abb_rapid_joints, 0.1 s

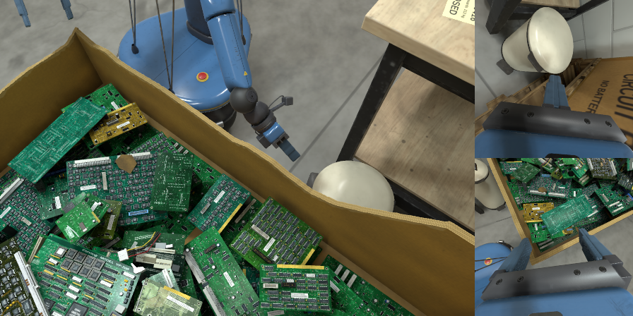R joints -19 -8 122 25 -76 124, 447 6 769, 41 58 -71, 91 -32 27, 94. L joints 57 10 47 -64 -31 -32, 258 673 495, -6 75 -66, 45 61 65, 0. Torso joints 532. Camera 734 884 1484, -33 -30 -89, -62 78 -3
T_ROB_R: MoveAbsJ [-18.7,-8.3,122.1,25.2,-76.1,124.0], vmax, fine, tool0;
T_ROB_R: g_MoveTo 94.0;
T_ROB_L: MoveAbsJ [56.5,10.3,46.6,-64.2,-31.1,-32.2], vmax, fine, tool0;
T_ROB_L: g_MoveTo 0.0;
Set_torso [532.2];

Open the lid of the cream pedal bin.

T_ROB_R: MoveAbsJ [-18.7,-6.8,125.4,24.9,-80.5,126.0], vmax, fine, tool0;
T_ROB_L: MoveAbsJ [56.6,9.4,49.0,-61.9,-31.7,-34.9], vmax, fine, tool0;
Set_torso [507.8];
